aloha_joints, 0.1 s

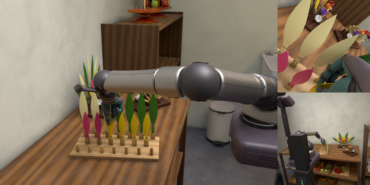R joints -53 73 -75 79 35 61 69, 619 34 127, 0 -1 -100, 20 -98 1, 0, tips 17 41 124, 21 54 123, 4 53 121, -10 40 67, -22 39 60. Torso joints 683. Base. Camera 219 935 619, 27 -89 -35, -96 -29 -1
[-0.929, 1.270, -1.303, 1.384, 0.606, 1.067, 1.205, 0.00, 0.017, 0.041, 0.124, 0.021, 0.054, 0.123, 0.004, 0.053, 0.121, -0.010, 0.040, 0.067, -0.022, 0.039, 0.060, 0.683, 0.000, 0.000, 0.000]

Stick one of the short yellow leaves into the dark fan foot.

[-0.931, 1.265, -1.309, 1.382, 0.604, 1.074, 1.202, 0.00, 0.018, 0.060, 0.116, 0.020, 0.045, 0.119, 0.005, 0.045, 0.116, -0.010, 0.040, 0.067, -0.021, 0.039, 0.060, 0.683, 0.000, 0.000, 0.000]
